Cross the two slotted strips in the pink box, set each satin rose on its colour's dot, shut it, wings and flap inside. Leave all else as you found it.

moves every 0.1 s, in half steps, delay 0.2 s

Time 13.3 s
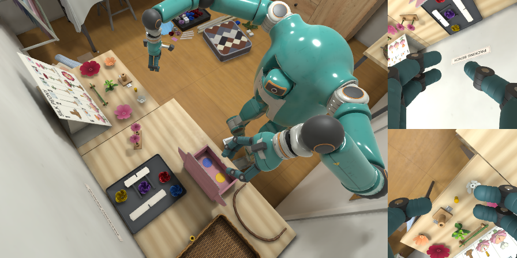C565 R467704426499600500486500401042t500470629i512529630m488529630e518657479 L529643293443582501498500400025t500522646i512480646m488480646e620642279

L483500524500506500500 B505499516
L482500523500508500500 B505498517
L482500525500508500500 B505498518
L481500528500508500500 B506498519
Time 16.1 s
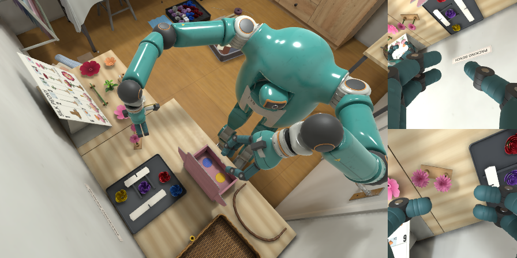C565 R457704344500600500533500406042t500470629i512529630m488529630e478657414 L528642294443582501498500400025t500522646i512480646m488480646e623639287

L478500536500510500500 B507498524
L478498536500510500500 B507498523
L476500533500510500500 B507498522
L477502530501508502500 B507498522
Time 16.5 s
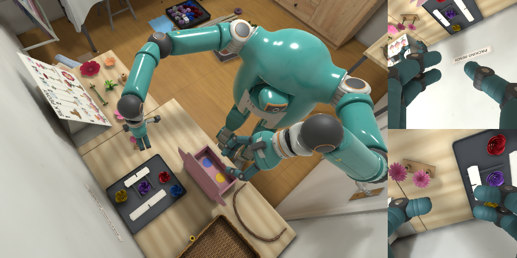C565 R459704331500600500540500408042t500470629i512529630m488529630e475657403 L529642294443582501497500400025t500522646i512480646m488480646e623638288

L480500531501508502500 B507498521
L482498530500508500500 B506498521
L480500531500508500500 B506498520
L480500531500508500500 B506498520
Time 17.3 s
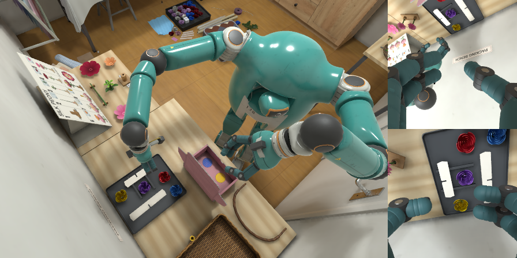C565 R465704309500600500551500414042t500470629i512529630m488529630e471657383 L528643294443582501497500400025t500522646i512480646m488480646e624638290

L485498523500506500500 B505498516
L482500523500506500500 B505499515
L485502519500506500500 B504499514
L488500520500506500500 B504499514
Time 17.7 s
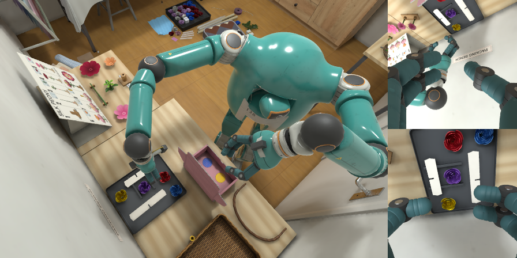C565 R468704301500600500555500417042t500470629i512529630m488529630e471657375 L528642294443582501498500400025t500522646i512480646m488480646e624638291

L488498520500506500500 B504499513
L489500517500504500500e494492505 B504499512
L489502514500504500500 B503499511
L491500514500504500500 B503499510
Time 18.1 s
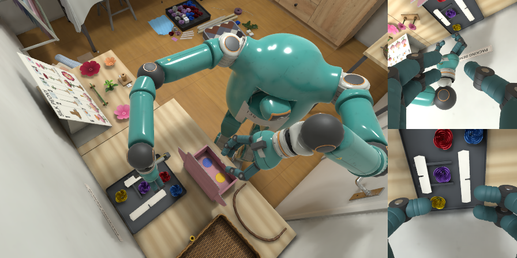C565 R471704294500600500559500419042t500470629i512529630m488529630e470657368 L528643294443582501498500400025t500522646i512480646m488480646e624637292

L491500514500504500500 B503499508
L490500512 B502499507
L492500511500502500500 B502499507
L496500509500502500500 B502499506
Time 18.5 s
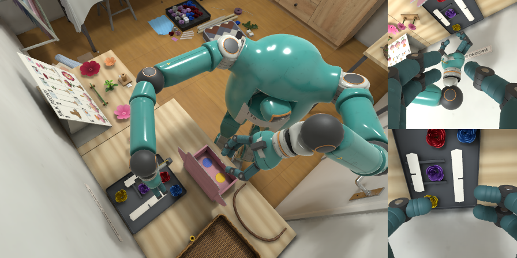C565 R472704290500600500561500421042t500470629i512529630m488529630e470657364 L528643294443582501497500400025t500522646i512480646m488480646e624636293

L497498506501502502500 B501500505
L496500505 B501500504
L498500505500502500500 B501500503
hold
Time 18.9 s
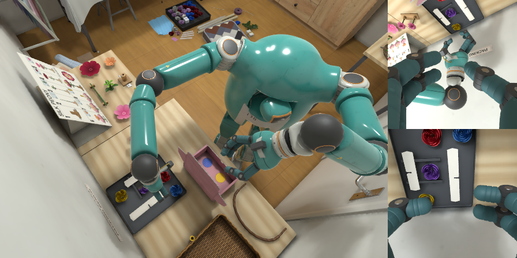C565 R474704287500600500562500422042t500470629i512529630m488529630e470657361 L528643294442582501498500400025t500522646i512480646m488480646e625637293

hold
hold
hold
R499518498
R496542497
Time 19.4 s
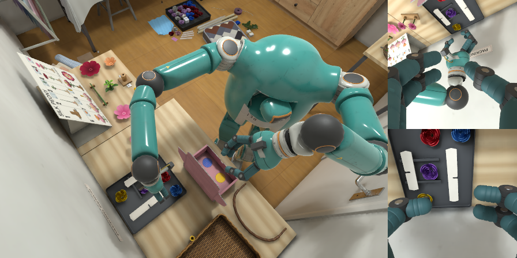C565 R474704287500600500562500422042t500470629i512529630m488529630e470657361 L528642294443582501497500400025t500522646i512480646m488480646e625636293

R494572497
R490596494
R488612495
R490616494500500500500
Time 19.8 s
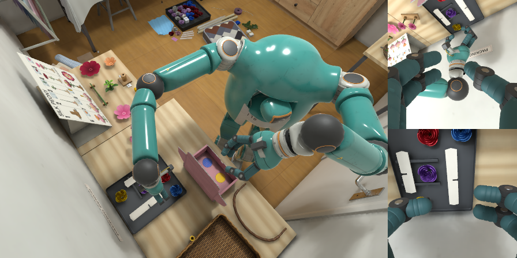C565 R473716286500600500562500422042t500470629i512529630m488529630e470664360 L528643294443582501497500400025t500522646i512480646m488480646e625637293

R493614495e511550490
R494606497e513546491
R496578497e512536492
R497550499
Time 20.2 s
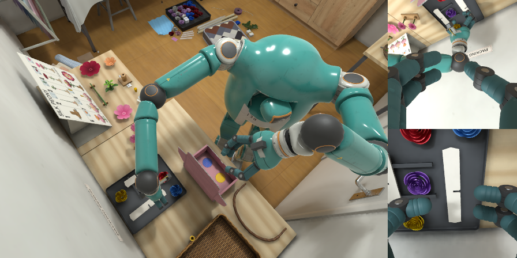C565 R471741285500600500562500422042t500470629i512529630m488529630e473675358 L528643294443582501497500400025t500522646i512480646m488480646e625636293

R500526500
hold
hold
hold
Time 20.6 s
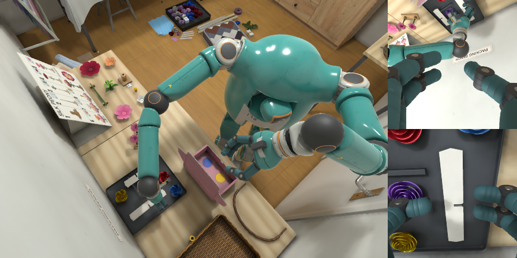C565 R470751284500600500562500422042t500470629i512529630m488529630e474679358 L528642294443582501497500400025t500522646i512480646m488480646e625636293

R501508502t500502500i500497500m500497500
R501520502i500498500m500498500
R504534503t500502500i500497500m500497500
R506542503i500499500m500499500
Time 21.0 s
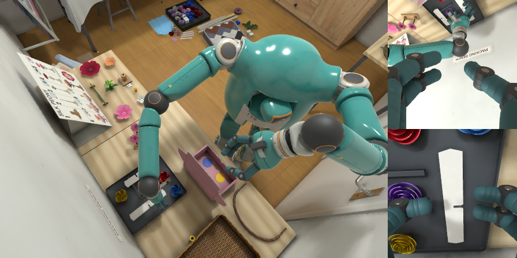C565 R471753285500600500562500422040t500471630i512528630m488528630e474680358 L528642294443582501497500400025t500522646i512480646m488480646e625636293

R505540502i500499500m500499500
R503532501i500499500m500499500
R501528502
R500524500
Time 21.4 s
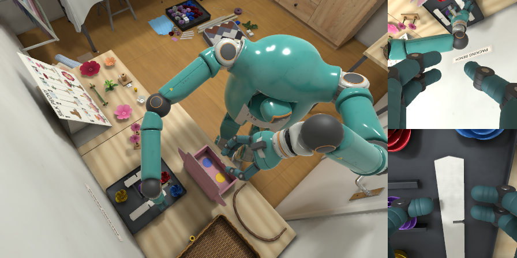C565 R472761285500600500562500422037t500472630i512527630m488527630e476684357 L528642294443582501497500400025t500522646i512480646m488480646e625636293

R500516500
R500510500
R500506500
hold
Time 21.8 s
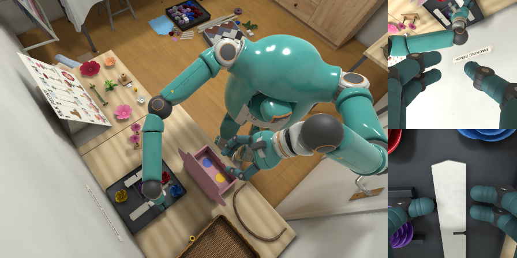C565 R472765285500600500562500422037t500472629i512526630m488526630e477686357 L528642294443582501497500400025t500522646i512480646m488480646e625636293

Rt500504500i500496500m500496500
Rt500505500i500495500m500495500
hold
Rt500503500i500495500m500496500
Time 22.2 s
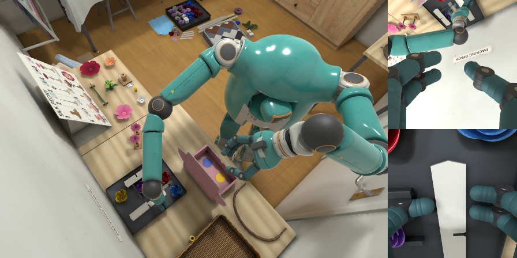C565 R472765285500600500562500422031t500475629i512523630m488523630e477687357 L528642294443582501497500400025t500522646i512480646m488480646e625636293

Rt500499500i500495500m500496500
Ri500499500m500499500
Rt500501499i500499499m500499499
hold
Rt500504499i500498500m500498500
hold
R500500500i500497500m500497500
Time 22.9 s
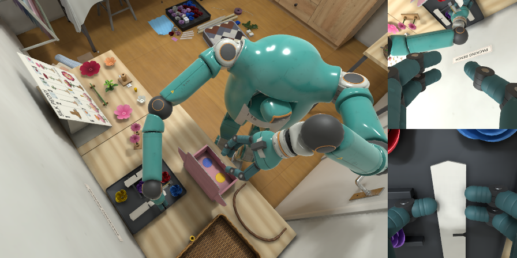C565 R472765285500600500562500422027t500476629i512520630m488520630e477687357 L528642294443582501497500400025t500522646i512480646m488480646e625637293

R500500500i500497499
R500498500t500503499m500497499
R500494500
R500490500t500504499m500497499
R499480498
R499470498t500505498i500496499m500496499
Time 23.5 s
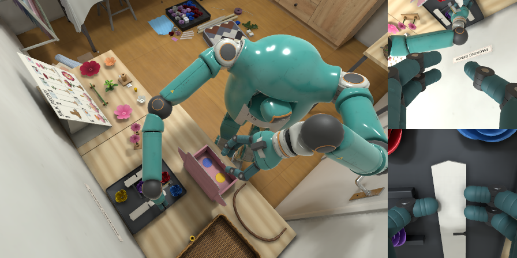C565 R472764285500600500562500422026t500477629i512520630m488520630e476686357 L528643294443582501497500400025t500522646i512480646m488480646e625637293

R500462500
R500458500
R500464500t500506497i500495498m500495498
R500476500
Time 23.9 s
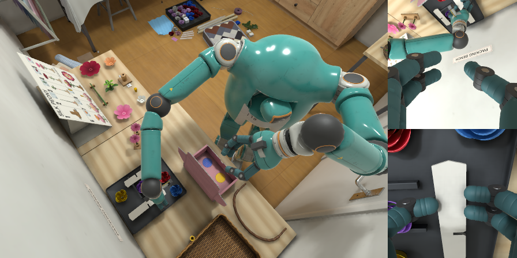C565 R471757285500600500562500422025t500477630i512520631m488520631e474682358 L528642294443582501497500400025t500522646i512480646m488480646e625636293

R500488500
hold
hold
hold
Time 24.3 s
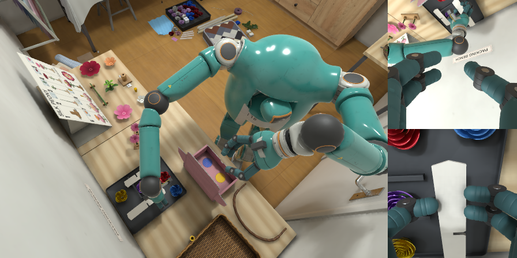C565 R472752285500600500562500422025t500477630i512520631m488520631e474680358 L528642294443582501497500400025t500522646i512480646m488480646e625636293

R502486499497494495500 L495506494503494501500
R506466499493488490500e484480517 L487512484508484503500
R515442499485480483500e472472533 L478522471515472503500
R523422497477474478500e467472542 L471530461522462504500
R532410497474468471500e471476544 L467534454526454507500
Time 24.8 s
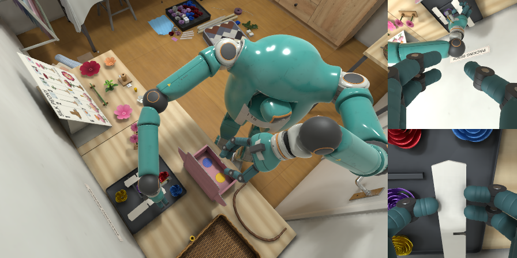C565 R473747285505600496567493426025t500477630i512520631m488520631e470677362 L526644291441581500506504400025t500522646i512480646m488480646e624638293

R540404495470464468500 L468532451526450507500
R545402495470462468500 L467532449526448507500
R546404497469462466500 L467534449529448508500
R546406499466464466500 L467534454529448508500
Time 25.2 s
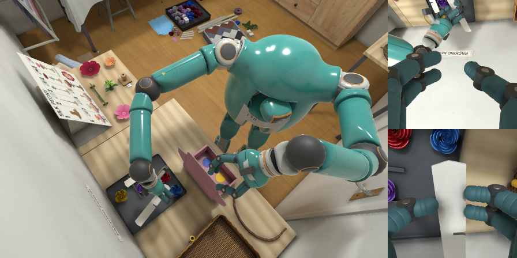C565 R481727284529593479579465450025t500477630i512520631m488520631e465672371 L519651281439579495539524411025t500522646i512480646m488480646e620642293

R545404499466464464500 L469536457528446506500
R543404500466464464500e497504506 L466538466526448507500
R538404500464466465500e502504499 L465540471524450508500
R530414502467470467500e505508493 L467542476522458507500
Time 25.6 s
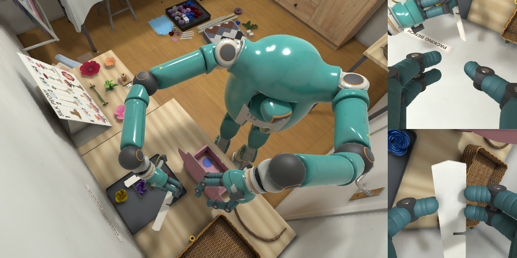C565 R492705283559575470575436485025t500477630i512520631m488520631e463673374 L512659271438578487567544441025t500522646i512480646m488480646e614645295

R524426503473474474500 L471534483516470505500
R517456502484482481500 L478532489510484502500
R507472501490490489500 L487516496503494501500
L495506498
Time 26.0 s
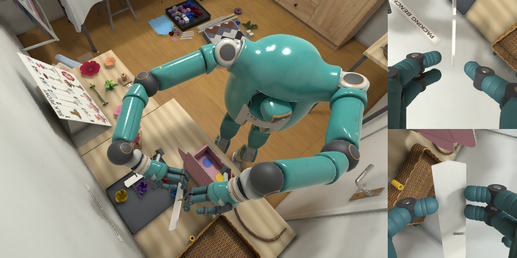C565 R499687284579554471559421516025t500477630i512520631m488520631e465675372 L505667266439577482578554468025t500522646i512480646m488480646e607648298

R502498499
hold
R500500500
L500502500
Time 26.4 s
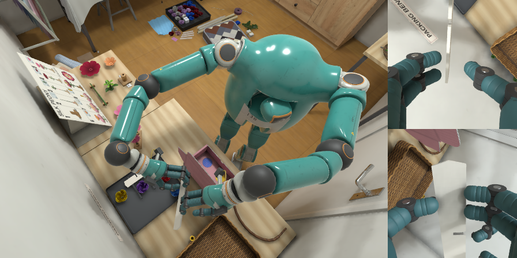C565 R500684284582550472556420520025t500477630i512520631m488520631e465675372 L503669266439577482578554470025t500522646i512480646m488480646e607648298

L495508498
L487516497
L481524494499500498500
L478526493
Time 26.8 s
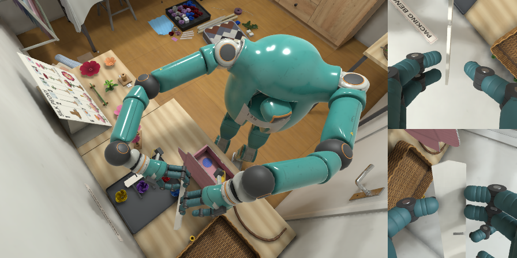C565 R500684284582550472556420520025t500477630i512520631m488520631e465675372 L502670266439577482578554469025t500522646i512480646m488480646e605649299

L482520496
L489512497
L496506497
hold
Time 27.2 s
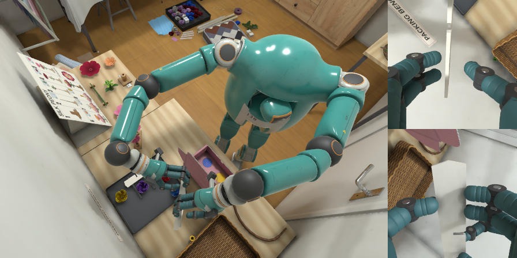C565 R500685284582550472556420520025t500477630i512520631m488520631e465675372 L498675264440578481579553469025t500522646i512480646m488480646e601650302

hold
Lt500495500i500503500m500503500
Li500504500m500504500
Lt500495500
Lt500495500i500504500m500504500
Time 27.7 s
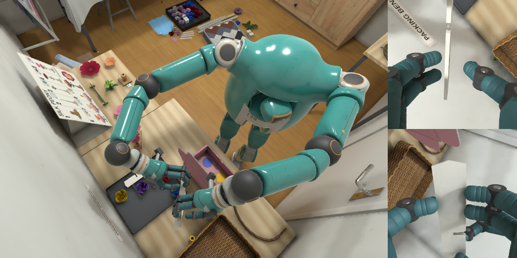C565 R500684284582550472556420520025t500477630i512520631m488520631e465675372 L498675264440578481579554469021t500519646i512481646m488481646e601651302

Lt500495500i500504500m500504500
Lt500495500i500504500m500504500
Lt500495500i500504500m500504500
Lt500495500i500504500m500504500
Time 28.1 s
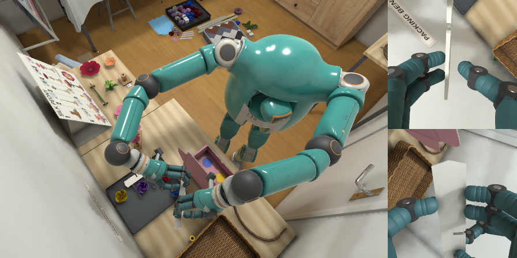C565 R500685284582550472556420520025t500477630i512520631m488520631e465675372 L498675264440578481579554469011t500514646i512486646m488486646e601651302

Lt500495500i500504500m500504500
Lt500495500i500505500m500504500
Lt500496500i500505500m500504500
Lt500499499i500501500m500501500
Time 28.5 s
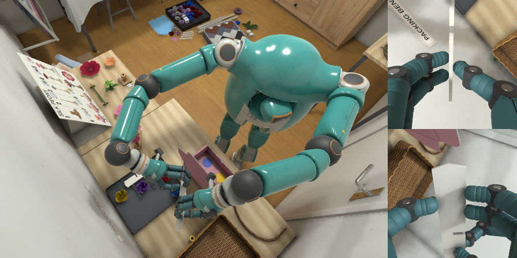C565 R500685284582550472556420520025t500477630i512520631m488519631e465675372 L498675264440578481579554469001t500508646i512490647m488490647e601651302

Lt500494497i500504498m500504498
Lt500488494i500508496m500508496
Lt500484492i500512495m500511495
Rt500506498m500494497 Li500511495
Li500512495
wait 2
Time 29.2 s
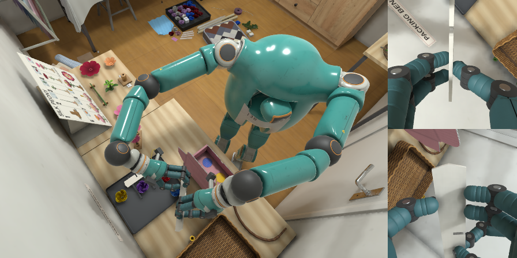C565 R500684284582550472556420520025t500477630i512519631m488519631e465675372 L498675264440578481579554469000t500507645i512490646m488491646e601651302

Rt500503499i500498499m500497499
Rt500500499i500500501m500500501
Rt500498500i500502500m500502500
Rt500497500i500503500m500503500
Rt500494500i500507500m500507500
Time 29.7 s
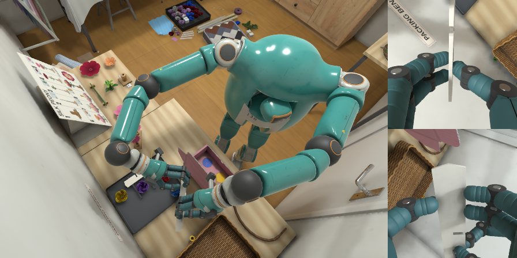C565 R500684284582550472556420520026t500477630i512520631m488519631e465675372 L498675264440578481579554469000t500507645i512490646m488491646e601651302

Rt500494500i500508500m500508500
Ri500507500
hold
hold
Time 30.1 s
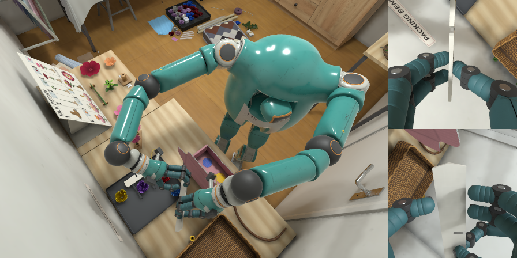C565 R500685284582550472556420520038t500471630i512526631m488526631e465675372 L498675264440578481579554469000t500507645i512491646m488491646e601651302

hold
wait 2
R496498502
R488494504
R475494508504502503500 L502498504502498499500
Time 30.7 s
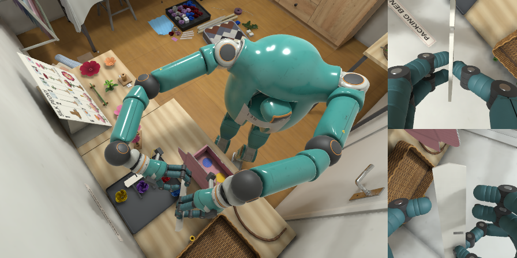C565 R500684284582550472556420520042t500469630i512529631m488528631e465675372 L498675264440578481579554469000t500507645i512491646m488491646e601651302

R459498512506506508500 L507492505504494498500
R445516515514512513500 L522486516508488494500
R432540517521518523500 L542480534513478486500
R426560518525522527500 L561486549517470485500e541478474
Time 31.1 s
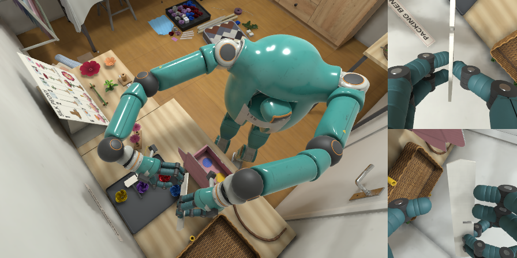C565 R491685287577556471562422512042t500470630i512529631m488528631e464672374 L501674266443580481581553475000t500507645i512491646m488491646e602649301

R422570520526524529500 L574500561520466483500e551484472
R424576523527524531500 L579522565521466480500e546498472
R427578529527524531500 L577540566519468481500e541510474
R432580535529526530500 L571558563519470484500
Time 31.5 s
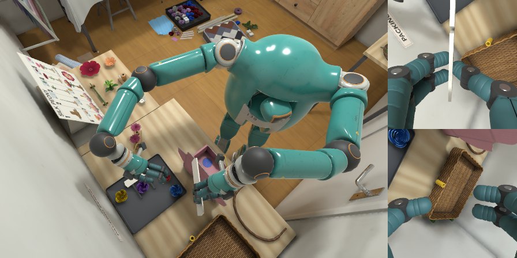C565 R474700291557577472577438486042t500470630i512529631m488528631e462669378 L516674279458589480590543502000t500507645i512491646m488491646e612647295

R438576541529530530500e491490530 L565566561517474485500
R451582548529536530500 L559580557516478483500
R462584553529540530500 L551588550514480484500
R475586551529542530500 L541592544512480485500
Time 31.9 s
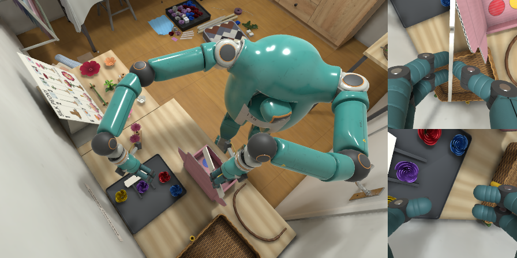C565 R460719300532593480581462456042t500470630i512529631m488528631e460668384 L532689292473595484592531526000t500507645i512491646m488491646e620654291

R486594548526542529500 L534600539511480483500
R493592539523536527500 L526606534512482485500e496548502
R495584530519528519500 L516610526511482486500
R497562520514520513500 L506608517509484486500
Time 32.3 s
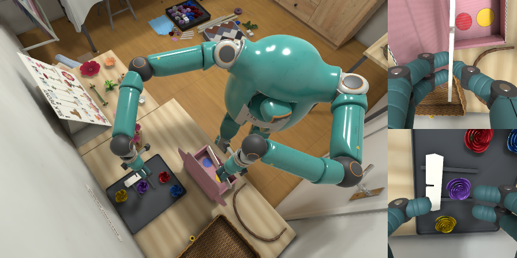C565 R455739311507600493568490428042t500470630i512529631m488528631e459671388 L540711301486598490589517541000t500507645i512491646m488491646e621664290

R497538511508512507500 L496606509510484488500
R499516503 L491586505509486491500
L494560501505492493500
L496532500503496496500
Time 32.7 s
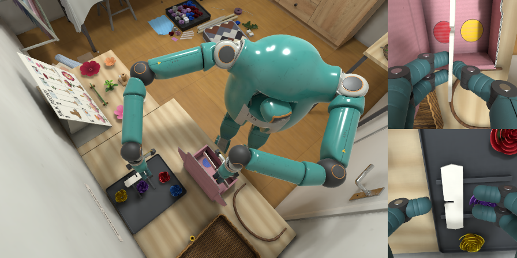C565 R454748314501600500561500421042t500470630i512529631m488528631e459674386 L540733303496600496585506553000t500507645i512491646m488491646e617676293

L497512499
R500500500
hold
hold
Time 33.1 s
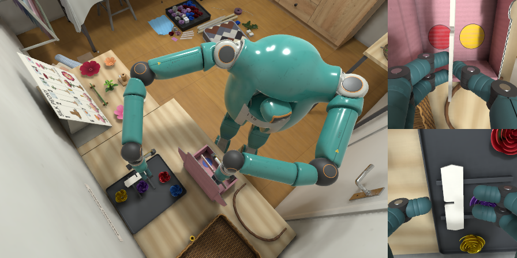C565 R454748314501600500561500421042t500470630i512529631m488528631e460675387 L539737303497600497584504554000t500507645i512491646m488491646e615678294

L498504505498498501500t500488494i500511495m500510496
Rt500501500i500499500 L496510509499494503500t500489495i500510495m500509496
R501506502 L496522513500492504500t500490496i500509496m500508497
R501514502 L497534515498492505500t500491496
R504530503 L498546510i500508497m500507497
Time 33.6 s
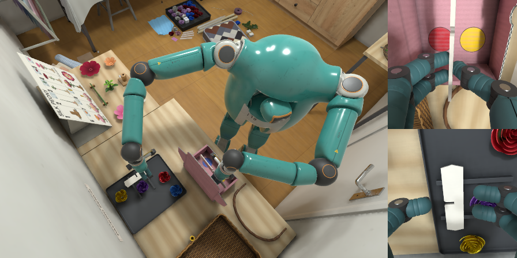C565 R454749314501600500561499421041t500470630i512529631m488528631e460675387 L538740305496600496582506558000t500507645i512491646m488491646e616680294

R505540502 L500554504498498501500t500491496
R505542502 L499556503i500507497
R504540503 L500554500e497522508
R501532502 L500542500t500492496m500506497
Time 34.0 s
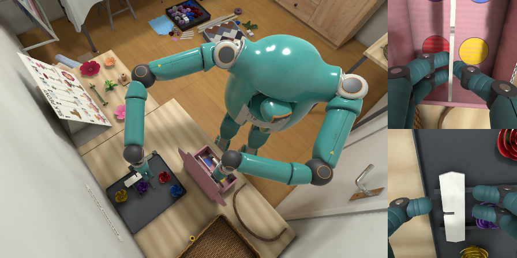C565 R455757314501600500561499421041t500470630i512528631m488528631e460679386 L538751307494600495580507559000t500507646i512491646m488491646e616687296

R502524499 L502530499
R500518500e502502495 L500518500
R498512501 L500508500
R498506501 L500504500
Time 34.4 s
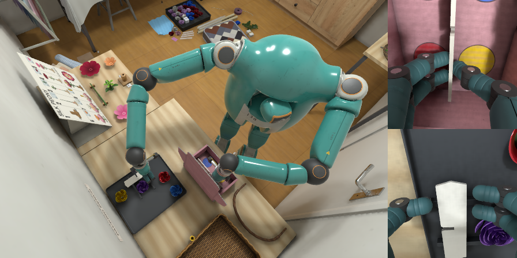C565 R455762314501600500561499421041t500470630i512528631m488528631e461681385 L538758306494600495580508559000t500507645i512491646m488491646e615690297

hold
Rt500504500i500495500m500496500 Lt500494498i500505498m500505499
Rm500495500 Lt500498499i500502499m500502499
Rt500504500i500495499 Lt500501500i500499500m500499500
